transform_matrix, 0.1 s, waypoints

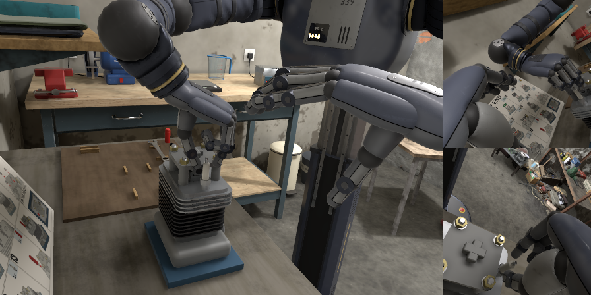R 528 11 1072, -6 1 -100, -82 56 5, 9, tips 15 30 124, 15 63 126, 6 44 74, -10 40 66, -21 39 59. L 593 196 1166, 3 -65 -76, -4 76 -65, 96, tips 15 12 123, 21 -106 124, 4 -107 125, -13 -107 121, -28 -103 103. Base. Camera 895 335 1286, -72 -58 -36, -65 76 7
right matrix: -0.564 -0.824 -0.062 0.528 -0.825 0.565 0.005 0.011 0.030 0.054 -0.998 1.072; gripper: 0.009; thumb: 0.015 0.030 0.124; index: 0.015 0.063 0.126; middle: 0.006 0.044 0.074; ring: -0.010 0.040 0.066; little: -0.021 0.039 0.059
left matrix: -0.999 -0.035 0.032 0.593 -0.048 0.762 -0.645 0.196 -0.002 -0.646 -0.763 1.166; gripper: 0.096; thumb: 0.015 0.012 0.123; index: 0.021 -0.106 0.124; middle: 0.004 -0.107 0.125; ring: -0.013 -0.107 0.121; little: -0.028 -0.103 0.103
base: 0.000 0.000 0.000

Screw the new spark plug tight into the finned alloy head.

right matrix: -0.563 -0.823 -0.074 0.529 -0.820 0.567 -0.080 0.011 0.107 0.016 -0.994 1.067; gripper: 0.010; thumb: 0.015 0.031 0.124; index: 0.015 0.063 0.125
left matrix: -0.999 -0.038 0.031 0.594 -0.049 0.764 -0.643 0.196 0.001 -0.644 -0.765 1.166; thumb: 0.016 0.012 0.123; middle: 0.004 -0.106 0.125; little: -0.028 -0.105 0.103
